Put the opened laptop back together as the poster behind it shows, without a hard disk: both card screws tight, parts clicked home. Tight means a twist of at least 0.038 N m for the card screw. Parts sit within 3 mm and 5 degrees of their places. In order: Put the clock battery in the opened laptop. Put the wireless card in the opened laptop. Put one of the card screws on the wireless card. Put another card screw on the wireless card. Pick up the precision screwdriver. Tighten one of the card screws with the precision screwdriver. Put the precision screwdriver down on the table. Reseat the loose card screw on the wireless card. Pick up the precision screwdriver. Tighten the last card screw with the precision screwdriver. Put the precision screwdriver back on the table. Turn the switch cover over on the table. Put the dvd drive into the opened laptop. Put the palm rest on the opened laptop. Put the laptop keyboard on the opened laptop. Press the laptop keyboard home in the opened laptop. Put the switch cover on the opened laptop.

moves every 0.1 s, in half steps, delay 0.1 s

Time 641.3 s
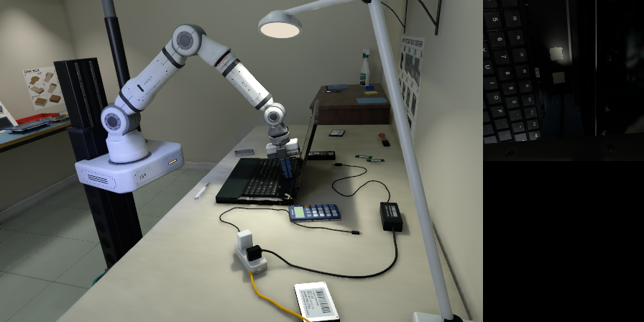C520 R534616514517598495596482477003e459494529

R496488505
hold
R500496500
hold
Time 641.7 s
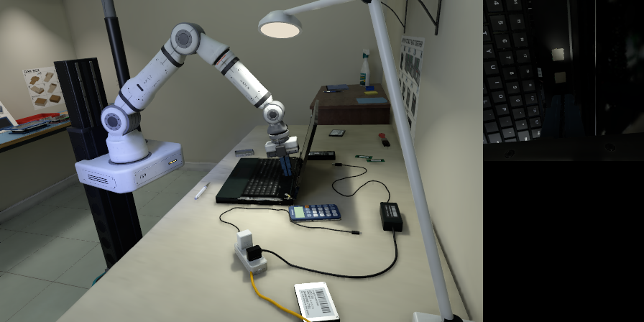C520 R534615514517598496596483477003e458492530

hold
R496492500500500500537
R490488503
R489484502
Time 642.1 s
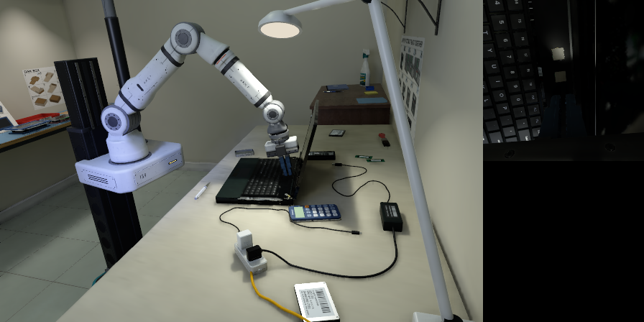C520 R533614514517599496596483477010e458492530

R490486503
R493492502
hold
hold
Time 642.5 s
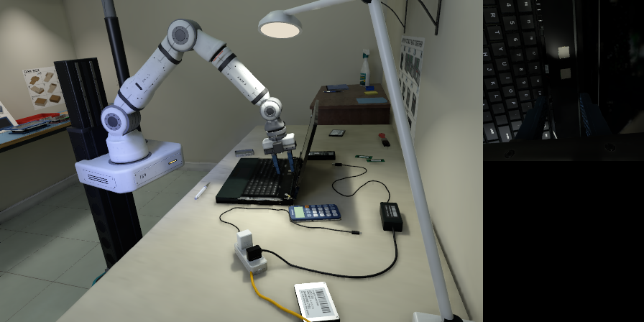C520 R531612515517598496596483477040e456490530

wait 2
R493492502
R486484503500500500540
R471470508500500500540
R457460512500500500540
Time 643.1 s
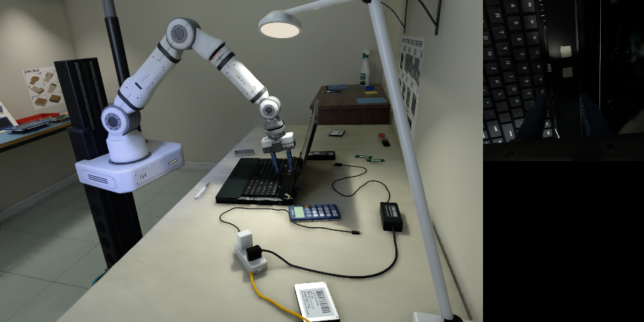C520 R530610515517598496596483477042e455488530

R443446515500500500540
R433440518500500500540
R428438520500500500540
R428438522500500500532
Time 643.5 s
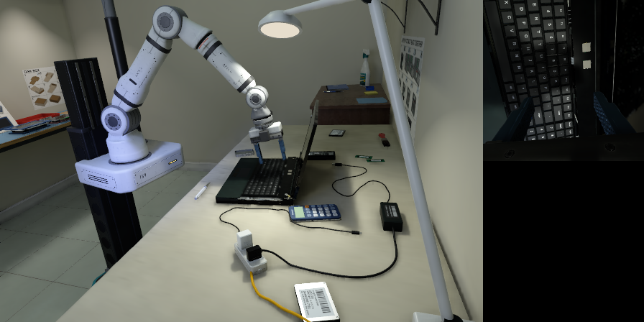C520 R519600518517598496596482477078e443477533

R430442521
R438450517
R455464513
R471476508501500503500
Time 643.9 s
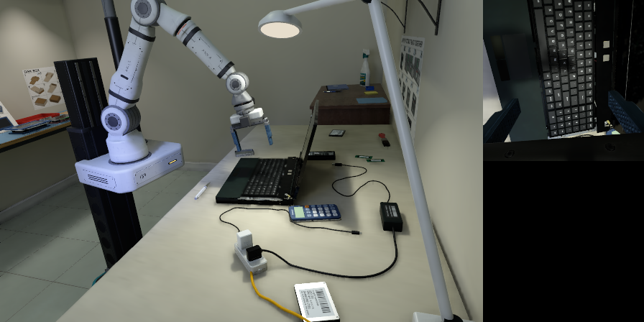C520 R504588522518598495596482477110e427466537

R488488504
hold
hold
hold
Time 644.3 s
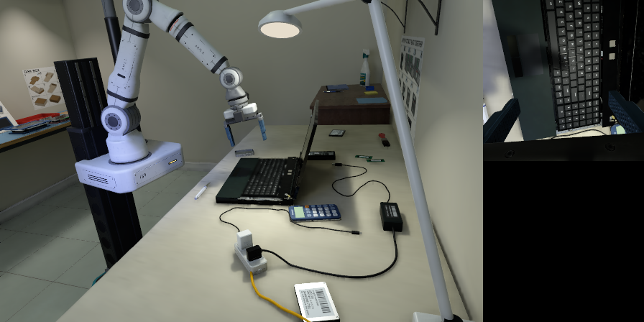C520 R500584523517598496596483477110e423464538

hold
hold
hold
hold
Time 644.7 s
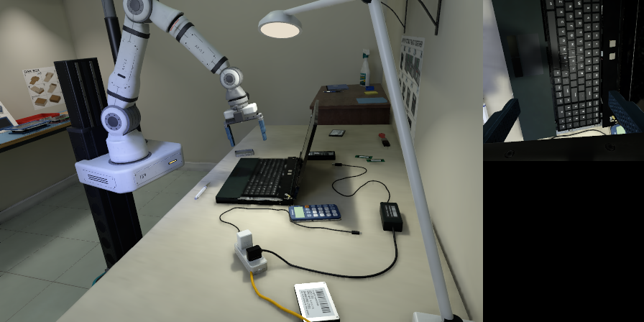C520 R500584523517598496596483477110e423464538

hold
hold
hold
hold
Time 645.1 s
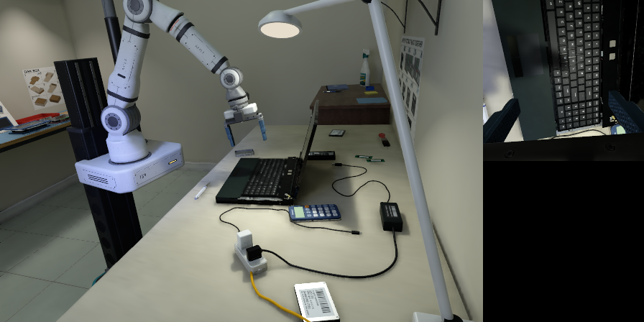C520 R500584523517599496596483477110e423464538

done
